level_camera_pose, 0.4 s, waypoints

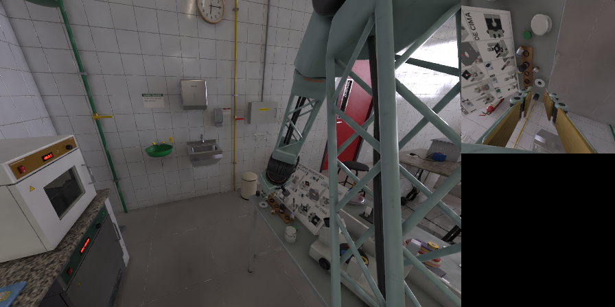R 212 517 705, 8 81 58, -93 28 -25, 33. Base. Camera 713, 0 37 93, 100 0 0
R553629426508581558407528475033 B500500500

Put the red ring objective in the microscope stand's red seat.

R561646429515586550402504522033
